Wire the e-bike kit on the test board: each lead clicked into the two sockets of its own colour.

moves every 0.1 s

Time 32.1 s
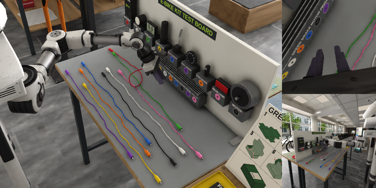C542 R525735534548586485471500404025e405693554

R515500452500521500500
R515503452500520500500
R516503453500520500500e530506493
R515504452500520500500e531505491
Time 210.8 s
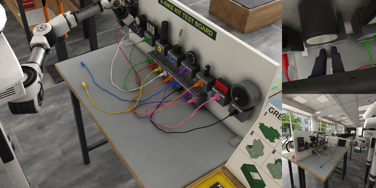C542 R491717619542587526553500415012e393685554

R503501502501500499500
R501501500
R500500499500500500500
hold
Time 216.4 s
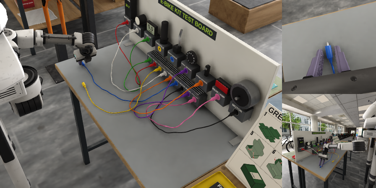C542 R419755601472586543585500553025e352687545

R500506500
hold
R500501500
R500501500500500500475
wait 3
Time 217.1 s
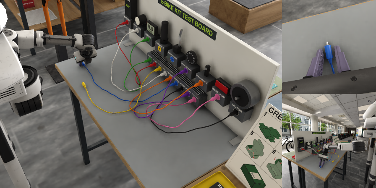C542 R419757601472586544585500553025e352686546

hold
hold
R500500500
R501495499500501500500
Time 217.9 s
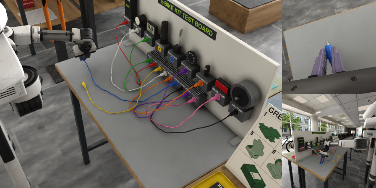C542 R421744599476586546589500545012e350681544

R509452492500511500500e494474490
R519456489500513500500e500478494
R531461485500515500500e507481498
R542467481500518500500e515485503
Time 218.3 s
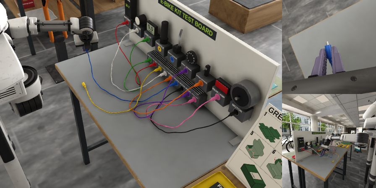C542 R430727594486586550596500527012e350672541

R547471478499520500500e518488505
R550473478500521500500e521490507
R551475477500520499500e523491507
R552477477500520499500e526495509
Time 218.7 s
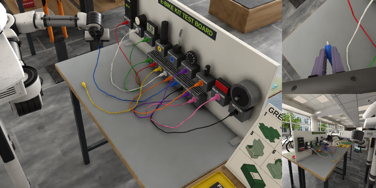C542 R447718586498586551600500503012e358667543

R552479476499521500500e528507513
R552482476499521500500e531513515
R553486476500520500500e533507512
R554489475500520500500e534501509
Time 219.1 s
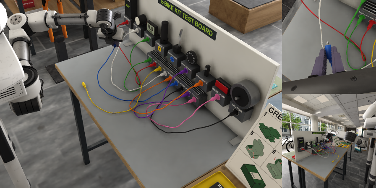C542 R471710574514586549596501471012e371670548

R554492474500521500500e536499507
R555496474500521499500e536501506
R555499474500520499500e538503505
R555502473500520500500e540505504
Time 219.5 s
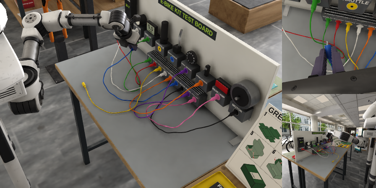C542 R493708564527586542584500445012e386670551

R555503473500520500500e541508503
R553507474500520500500e539508501
R550510476500519499500e537511500
R544515479500518499500e532514500
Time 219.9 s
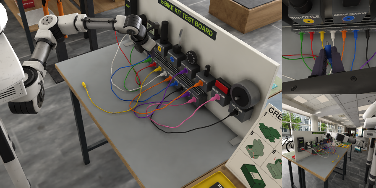C542 R514711553538586533566500424012e402673551

R537518482499516500500e527515500
R527517488500512500500e520511499
R518512492500507500500
R508507496500503499500
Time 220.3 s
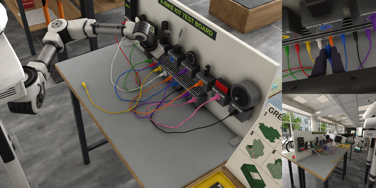C542 R524717548542587527554500416012e411678551

hold
hold
hold
hold
hold
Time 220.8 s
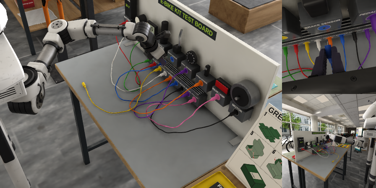C542 R524717548542587527553500415012e411679551

R503499502
R507499504500501500500
R511500506501501499500
R512500507
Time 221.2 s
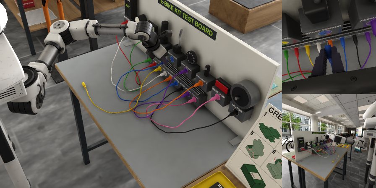C542 R527717550543586527553500415012e413679551

R511500507
R510500506
R508500506
R508500505501500499500
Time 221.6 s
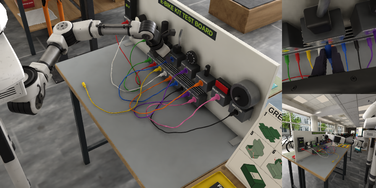C542 R531717552543586527553500415012e416680550

R507500505
R509501505501500498500
R509501506501500498500
R509501506501500497500
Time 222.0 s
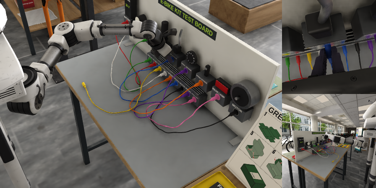C542 R533717553544586528553500415012e418681550

R508501505
Re502497499
R505501503501500498500
R503501502501500499500
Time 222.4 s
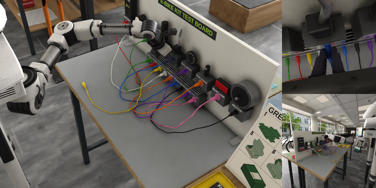C542 R533717553544586527553500415012e418680549

R501501500500500500500
R499501499
hold
hold
R499501499500500501513
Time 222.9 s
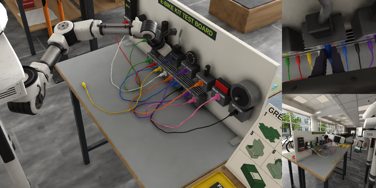C542 R533717553544585528553500415012e418680550

hold
hold
hold
hold
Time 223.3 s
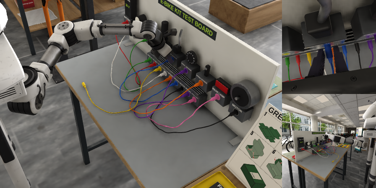C542 R532717553544586528553501415025e418679549

R500500500
R500499500
R498495499500498500500
R494490498500495500500
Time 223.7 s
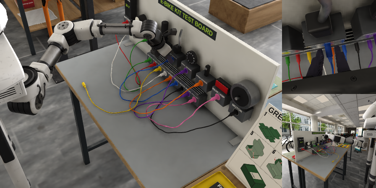C542 R532717553543586528554501416025e418679549

R487483496500489500500
R479479496500485500500
R467481497500482500500e483479499
R457487500499481500500e474482501
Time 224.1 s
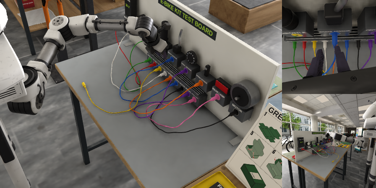C542 R524709551537586536568500427025e414673549

R448494502499480500500e467486503
R444497503499480501500e464490503
R443499504500480501500e463489501
R443500503500480501500e463492500
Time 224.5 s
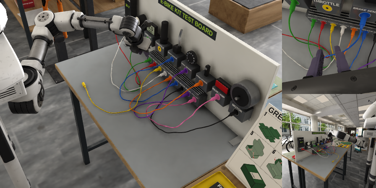C542 R500708553525586545588500452025e400668550

R443503503499479500500e463492498
R443505503499479500500e463494497
R443508503499480501500e464495496
R444510502499480501500e464498496
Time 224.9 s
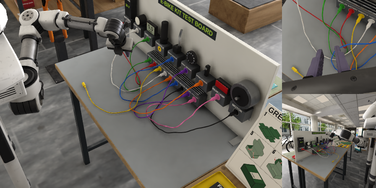C542 R477710554512586550598500478025e384665549

R445512502499480501500e465500495
R445515502499480501500e464502494
R445517502499480501500e464503493
R445518502500480500500e464506492
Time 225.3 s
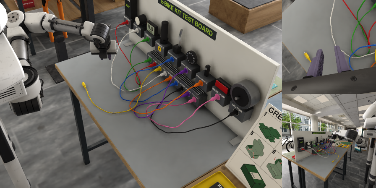C542 R455716555497586550600500506025e370666547

R448521501500480500500e465508492
R452524501499482500500e468509491
R460529501499485501500e475510493
R469533500500488501500e482511496
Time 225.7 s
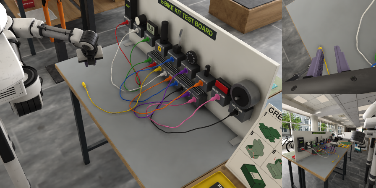C542 R436726556486586548596500529025e356670543

R478536500500491501500
R484536500500493500500
R486536500499494500500
R487534500500495500500e494516502
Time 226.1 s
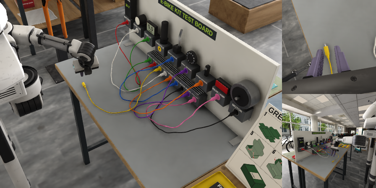C542 R430741556481587546592500538025e353676544

R489527500500496500500e495510500
R492519500500497500500
R496510499
hold
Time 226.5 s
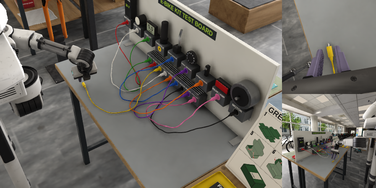C542 R427748556479586546591500542025e351680544

hold
hold
R500505501
R499511501501500500500
R499517500
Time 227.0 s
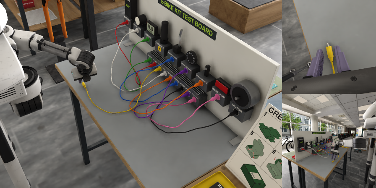C542 R427750556479586546591500542025e351681544

R500519499501500501500
R500517500
R500512500
R500507500
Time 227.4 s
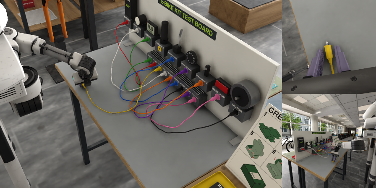C542 R426757556478586547591501542025e353685546

hold
hold
R500501500500500500475
hold
hold
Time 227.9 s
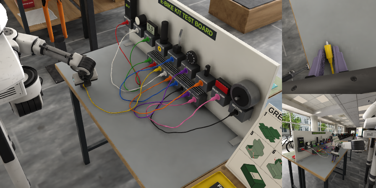C542 R426757556478585547591500542014e353685546

hold
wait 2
R500500500
R500495500500501500500e498495499
R501486499500503500500e497489497
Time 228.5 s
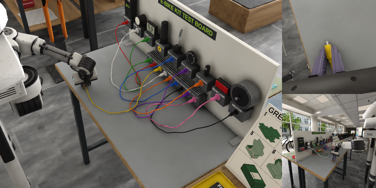C542 R427756556479586547591500541012e353684546

R502472498500505500500e494482494
R503460497500507500500e491479491
R504453497500508500500e489476489
R507452498500510500500e491477489
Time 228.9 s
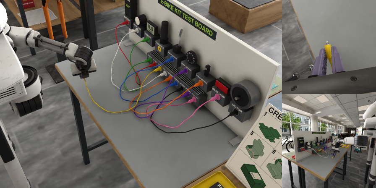C542 R428740555484586549595500531012e350676542

R516454501500513500500e497480493
R526458506500516500500e505484498
R535464510500519500500e513488503
R540470512500520500500e517492506
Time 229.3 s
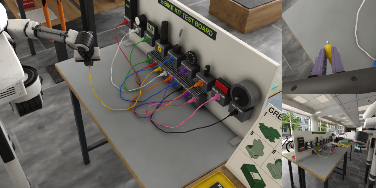C542 R439723557495586551600501508012e351670541

R542473513500521500500e519496508
R543475513500521500500e520497508
R544477513500520499500e521499509
R544479513500520499500e522500509
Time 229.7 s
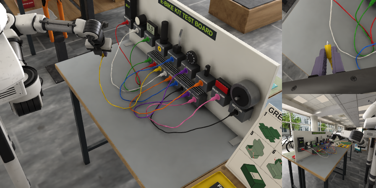C542 R454714561508586550599501483012e360668544

R545483513500521499500e523504510
R545487513500521500500e525505510
R546491513500520500500e527506510
R547494513500520500500e529508510
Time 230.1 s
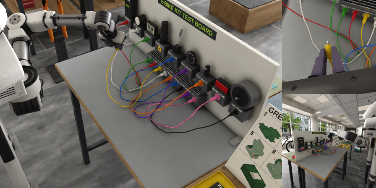C542 R473709566522587545590500456012e370669548

R548498513500520499500e530509509
R549502512500521499500
R549507511501521500500
R548510508501520500500
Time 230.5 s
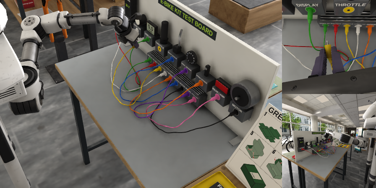C542 R495709572535587536571501430012e383674552

R545516503500519500500e532517506
R540519498500517499500e527515504
R529519496500512499500
R518514495500508500500
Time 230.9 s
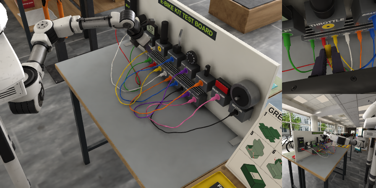C542 R509716571542587527555500416012e395680554

R508508497500504500500
hold
hold
hold
R502499501
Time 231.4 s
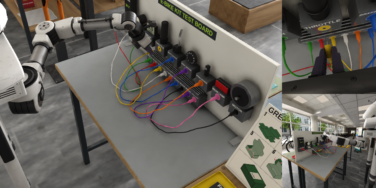C542 R511717570542587527553500415012e396682554

R505499503500500499500
R509499506501500499500
R512500508501500499500
R512500507
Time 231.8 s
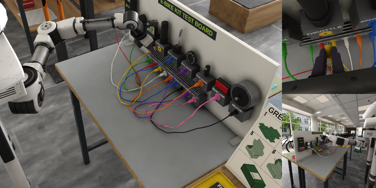C542 R514717572543586527553500415012e399682554

R509500506500500499500
R508499505
R507499505
R507500504501500499500
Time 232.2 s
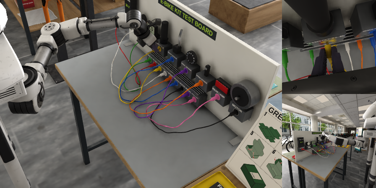C542 R517717574544586527553500415012e402683553

R508500505
R509500506502500498500e504498499
R510500507502500497500
hold
